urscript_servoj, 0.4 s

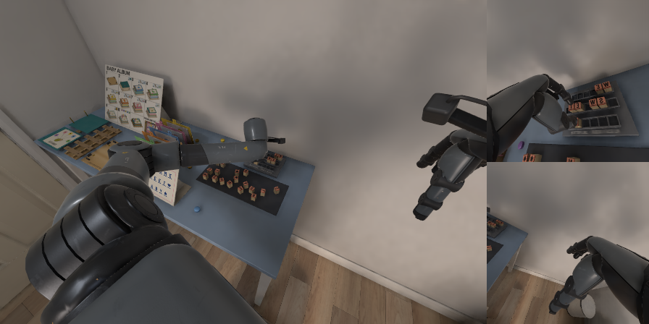R joints 94 67 -55 120 -99 94 -107, 441 -53 382, 0 0 -100, 100 0 0, 96, tips 17 -13 122, 29 106 123, 6 107 125, -18 107 121. L joints 23 65 -39 103 27 -70 80, 604 386 73, 2 -1 -100, -81 -59 -1, 12, tips 17 -27 123, 25 -66 125, 6 -44 69, -13 -41 61. Torso joints 665. Camera 112 53 621, 53 45 -72, 65 -76 0
servoj([1.6352, 1.1724, -0.9639, 2.0979, -1.7294, 1.6454, -1.8675]) # right
rq_move(0) # right
set_thumb([0.017, -0.013, 0.122]) # right
set_index([0.029, 0.106, 0.123]) # right
set_middle([0.006, 0.107, 0.125]) # right
set_ring([-0.018, 0.107, 0.121]) # right
servoj([0.3980, 1.1285, -0.6754, 1.7969, 0.4761, -1.2287, 1.4044]) # left
rq_move(223) # left
set_thumb([0.017, -0.027, 0.123]) # left
set_index([0.025, -0.066, 0.125]) # left
set_middle([0.006, -0.044, 0.069]) # left
set_ring([-0.013, -0.041, 0.061]) # left
set_torso([0.665])

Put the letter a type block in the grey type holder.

servoj([1.6357, 1.1719, -0.9638, 2.0965, -1.7292, 1.6458, -1.8684]) # right
servoj([0.2896, 1.0569, -0.6448, 2.0377, 0.3951, -1.7656, 1.9203]) # left
rq_move(222) # left
set_thumb([0.017, -0.026, 0.123]) # left
set_index([0.025, -0.067, 0.125]) # left
set_middle([0.006, -0.044, 0.074]) # left
set_ring([-0.013, -0.040, 0.066]) # left
